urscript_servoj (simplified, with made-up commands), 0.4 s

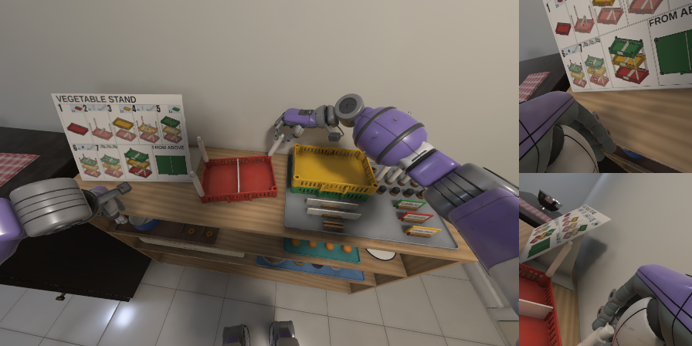R joints 66 40 -52 75 104 -47 -52, 584 -116 146, 21 36 -91, 44 80 41, 9, tips 15 34 124, 24 59 126, 6 56 125, -10 43 56. L joints 52 84 -64 135 31 -81 101, 350 352 99, 0 0 -100, -76 -65 0, 27, tips 15 -26 124, 24 -68 125, 6 -67 125, -10 -41 66. Torso joints 517. Base. Head -4 50. Camera 107 -6 529, 64 -5 -76, -7 -100 0
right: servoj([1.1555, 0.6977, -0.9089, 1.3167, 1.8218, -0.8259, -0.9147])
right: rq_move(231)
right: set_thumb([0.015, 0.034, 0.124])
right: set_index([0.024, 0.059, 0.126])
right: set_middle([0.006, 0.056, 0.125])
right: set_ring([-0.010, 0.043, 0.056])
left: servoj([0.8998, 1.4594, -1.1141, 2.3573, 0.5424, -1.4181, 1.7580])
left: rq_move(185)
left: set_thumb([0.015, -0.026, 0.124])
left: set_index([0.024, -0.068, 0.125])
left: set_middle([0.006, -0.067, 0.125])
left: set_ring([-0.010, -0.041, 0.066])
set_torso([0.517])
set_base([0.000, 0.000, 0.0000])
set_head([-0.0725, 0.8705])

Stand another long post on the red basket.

right: servoj([1.2283, 0.6737, -0.9803, 1.2964, 1.7544, -0.8561, -0.8216])
right: rq_move(255)
right: set_thumb([0.018, 0.044, 0.121])
right: set_index([0.022, 0.050, 0.122])
right: set_middle([0.006, 0.055, 0.124])
left: rq_move(183)
left: set_thumb([0.015, -0.025, 0.124])
left: set_index([0.024, -0.067, 0.126])
left: set_ring([-0.010, -0.040, 0.066])
set_base([0.000, 0.000, 0.0001])
set_head([-0.0710, 0.8695])
